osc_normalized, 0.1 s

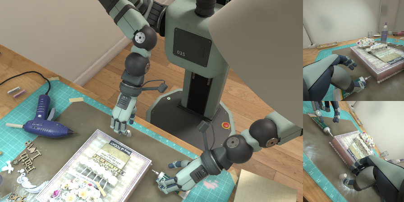R 498 -21 50, -1 0 -100, 100 7 -1, 26, tips 12 20 104, 18 59 105, 3 59 105, -10 59 102. L 568 159 51, 7 -71 -70, -99 1 -11, 46, tips 13 -10 104, 20 -68 105, 5 -68 105, -9 -34 56. Camera 830 290 722, -53 -35 -77, -54 84 -1

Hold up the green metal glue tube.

[-0.002, 0.000, -0.033, 0.000, 0.000, 0.000, 0.34, 0.000, 0.000, 0.000, 0.000, 0.000, 0.000, 0.000, 0.000, 0.000, 0.000, 0.000, 0.000, 0.003, -0.005, -0.047, 0.000, 0.000, 0.000, -0.13, 0.000, 0.000, 0.000, 0.000, 0.000, 0.000, 0.000, 0.000, 0.000, 0.000, 0.000, 0.000]
